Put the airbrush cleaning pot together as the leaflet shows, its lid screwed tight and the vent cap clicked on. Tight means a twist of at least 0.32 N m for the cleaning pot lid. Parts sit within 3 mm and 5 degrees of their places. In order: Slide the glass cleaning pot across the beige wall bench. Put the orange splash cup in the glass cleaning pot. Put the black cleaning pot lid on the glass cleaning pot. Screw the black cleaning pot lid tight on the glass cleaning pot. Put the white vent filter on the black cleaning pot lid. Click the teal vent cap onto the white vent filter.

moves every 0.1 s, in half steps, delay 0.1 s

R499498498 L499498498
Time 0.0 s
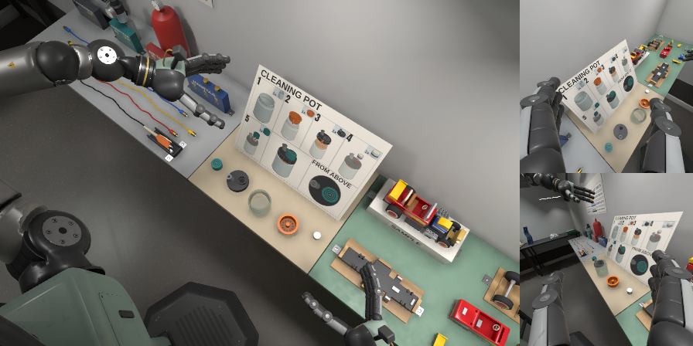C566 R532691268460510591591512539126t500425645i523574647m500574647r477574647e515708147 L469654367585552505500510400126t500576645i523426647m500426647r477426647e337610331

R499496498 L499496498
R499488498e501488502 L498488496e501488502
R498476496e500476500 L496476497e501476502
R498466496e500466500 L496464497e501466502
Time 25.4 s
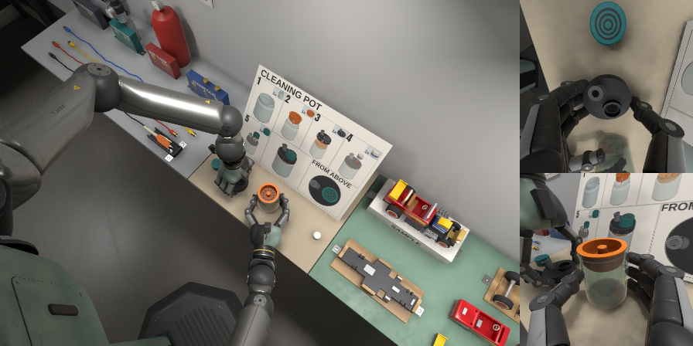C566 R496739334511510599599500489062t500457645i523537647m500537647r477537647e467687202 L472745352500600500571500570065t500543645i523466646m500460647r477468646e408637360

L520416487500440500500
L527414483500418500500e518470509
L530418480500406500500e533448512
L533418478500398500500e543428513
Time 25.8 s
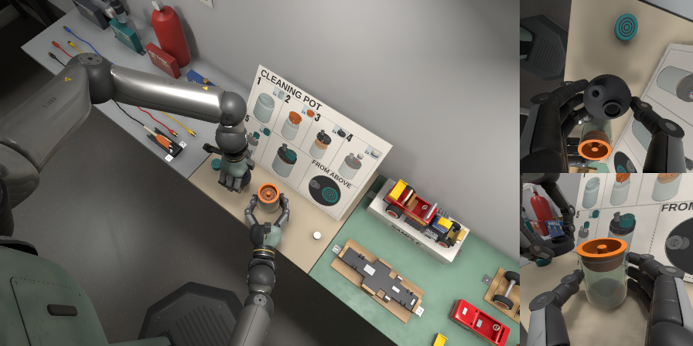C566 R496739334511510599599500489062t500457645i523537647m500537647r477537647e468686202 L476728350500600500538500592065t500543645i523466646m500460647r477468646e409632362

L533418478500396500500e547418511
L533420478500396500500e548414506
L533422478500396500500e547414500
L530436480500396500500e545416494
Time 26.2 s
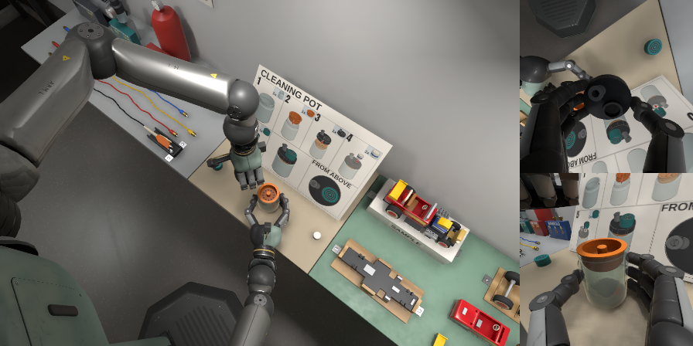C566 R496739334511510599599500489062t500457645i523537647m500537647r477536647e467687202 L483711345500600500464500593065t500543645i523466646m500460647r477468646e417615365

L528456481500396500500e543432491
L527484483500396500500e538468487
L526514484500398500500e534506487
L523544483497398499500e532538488
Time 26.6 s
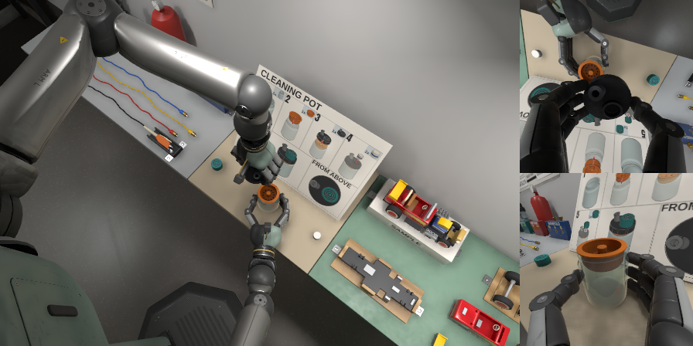C566 R496739334511510599599500489062t500457645i523537647m500537647r477536647e468686203 L489702341500600501409500541065t500543645i523466646m500460647r477468646e426601363

L521564484499400498500e525554487
L516566487502412499500e524554485
L510558490502428499500e518548486
L509546491499446498500e510536490
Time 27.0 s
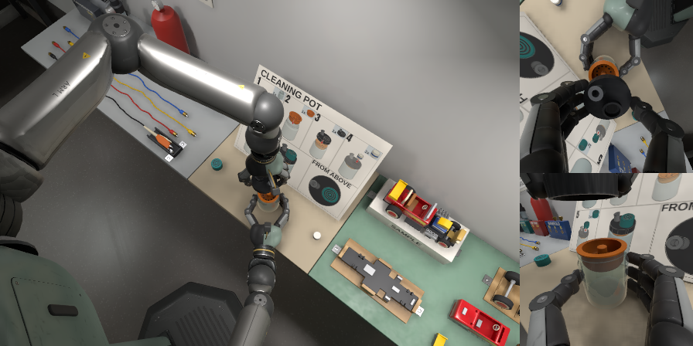C566 R496739334511510599599500489062t500457645i523537647m500537647r477536647e467686203 L494714339499600500404499471065t500543645i523466646m500460647r477468646e431611360

L503532496499464498500
L499516498502480499500
hold
hold
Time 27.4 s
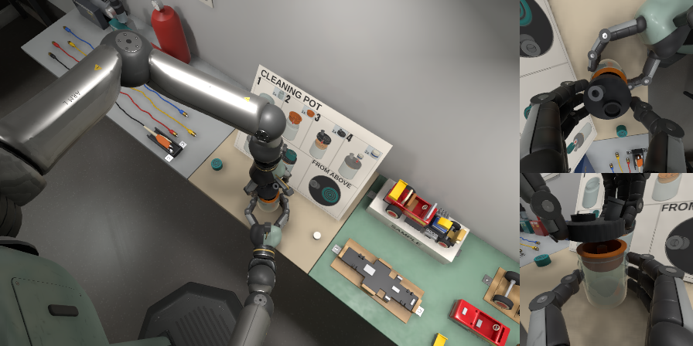C566 R496739334511510599599500489062t500457645i523537647m500537647r477536647e467686202 L495722338500600500418500443065t500543645i523466646m500460647r477468646e433617359

hold
hold
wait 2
L498500496489500492500
L496502497479500486500
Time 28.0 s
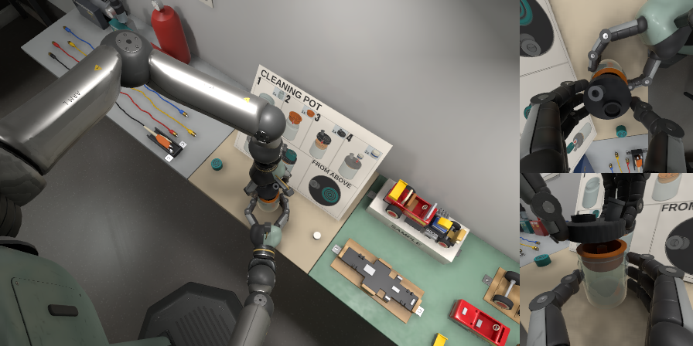C566 R496739334511510599599500489062t500457645i523537647m500536647r477536647e467686203 L495722338500600500418500443065t500543645i523466646m500460647r477468646e433617359

L493506499475500484500
L495508498477500483500
L499510498485500490500
L500510496
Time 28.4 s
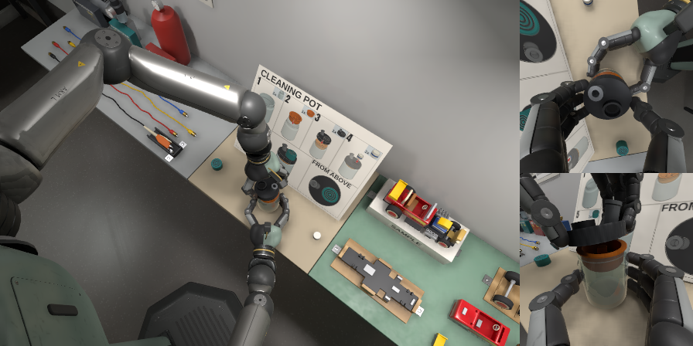C566 R496739334511510599599500489062t500457645i523536647m500536647r477536647e467686202 L495723338512598483418500443065t500543645i523466646m500460647r477468646e422619363

L506506490499500498500
L507502487
L506500486506500503500
L505500488514500509500
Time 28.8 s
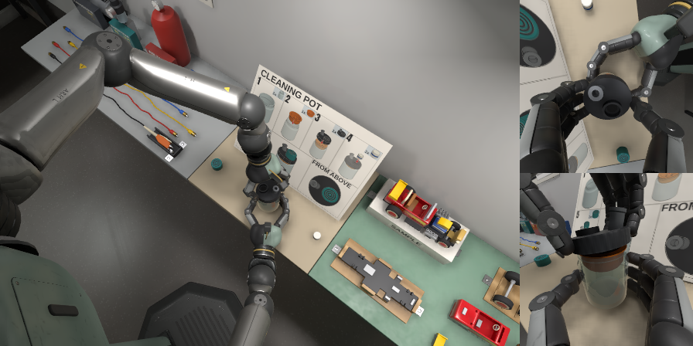C566 R496739334511510599599500489062t500457645i523536647m500536647r477536647e467686203 L496725336513597481418500443065t500543645i523466646m500460647r477468646e421621362

L507500487517500511500
L506502490517500511500
L504502491515500510500
L502502495514500509500
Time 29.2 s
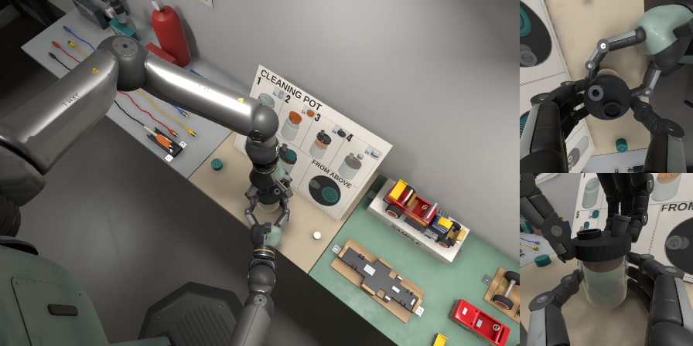C566 R496739334511510599599500489062t500457645i523536647m500536647r477536647e467686202 L496726336506600492418500443065t500543645i523466646m500460647r477468646e429620360

L500500496510500506500
L500500496505500504500
L501500497502500504500e519492492
Le515492494
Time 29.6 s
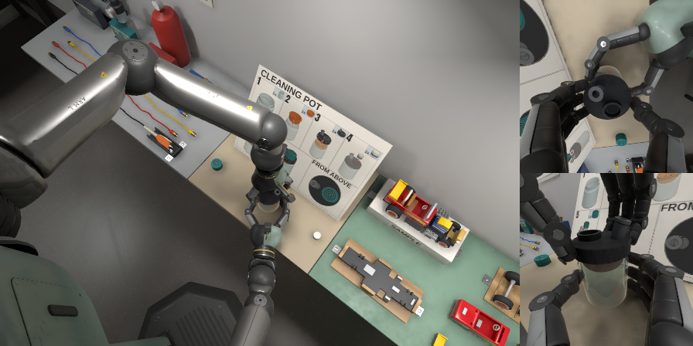C566 R496739334511510599599500489062t500457645i523536647m500536647r477536647e467686202 L496726335501600499418500443065t500543645i523466646m500461647r477469646e434620357

hold
hold
L501500497500522500500
L501500497500546500500
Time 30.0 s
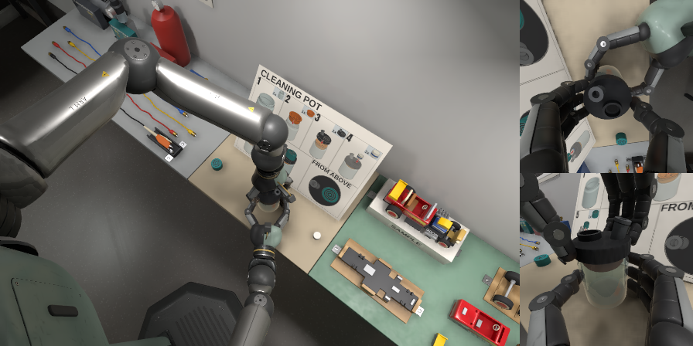C566 R496739334511510599599500489062t500457645i523536647m500536647r477536647e467687202 L496726336500600500417500445065t500543645i523466646m500461647r477469646e435619357

L503500496501572502500
L503500496501594502500
L503500494500604500500e523476492
L503500494500604500500
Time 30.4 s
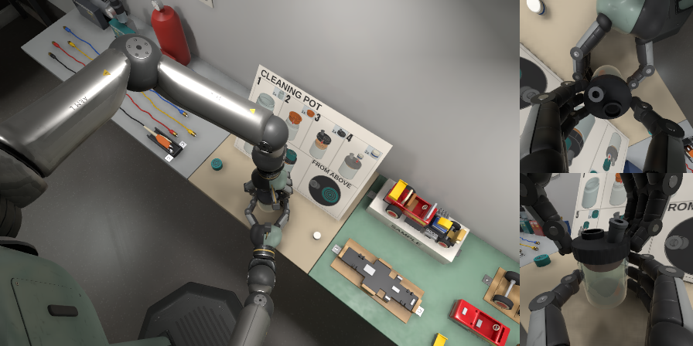C566 R496739334511510599599500489062t500457645i523536647m500536647r477536647e467687202 L497727335500600500400500499065t500544645i523467646m500461647r477469646e437617357

L503500494501606502500
L503500494501604502500
L502500495501604502500r500511499e521474489
Re507498501 L501500493500604500500
